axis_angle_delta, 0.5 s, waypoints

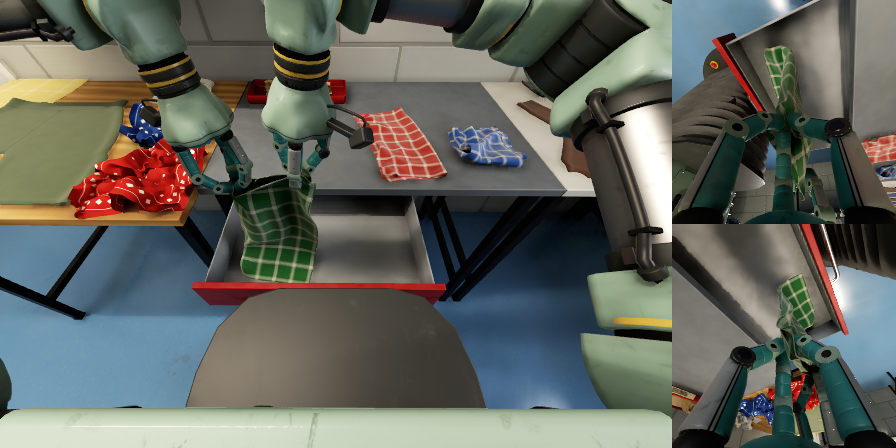R 411 62 937, 5 14 -99, -45 89 10, 0, tips 0 -5 147, 9 7 149, -6 2 149. L 412 171 916, -9 -17 -98, 98 15 -11, 3, tips 0 12 144, 7 -3 143, -8 -5 143. Base. Head 0 52. Camera 101 2 1203, 62 0 -79, 0 -100 0

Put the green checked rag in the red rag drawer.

right position: 2.2 0.0 -2.1; rotation: 0.70 -0.33 -0.64 0.1; gripper: 4.8; thumb: 0.0 3.0 -2.2; index: -3.9 -2.4 -3.7; middle: 3.7 -2.0 -3.6
left position: 2.1 0.0 -2.1; rotation: 0.14 -0.92 0.37 1.4; gripper: 2.1; thumb: 0.0 -2.3 -1.5; index: -2.7 1.4 -2.2; middle: 2.7 1.6 -2.3
